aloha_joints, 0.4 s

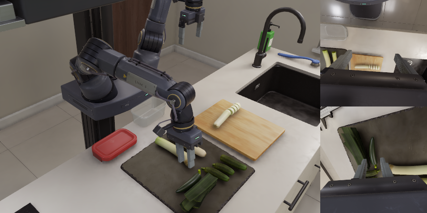R joints 14 51 26 52 -44 71 -72, 674 -290 104, 22 -3 -97, -96 14 -23, 34. L joints -38 5 -6 92 -17 94 32, 347 135 299, 0 0 -100, 0 100 0, 110. Torso joints 530. Camera 1047 -877 784, -53 63 -57, 75 66 4
[-0.657, 0.079, -0.103, 1.613, -0.289, 1.637, 0.562, 1.00, 0.240, 0.891, 0.449, 0.904, -0.768, 1.236, -1.252, 0.31, 0.530]

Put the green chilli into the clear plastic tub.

[-0.657, 0.078, -0.103, 1.612, -0.289, 1.639, 0.561, 1.00, 0.249, 0.900, 0.455, 0.915, -0.783, 1.206, -1.270, 0.31, 0.529]
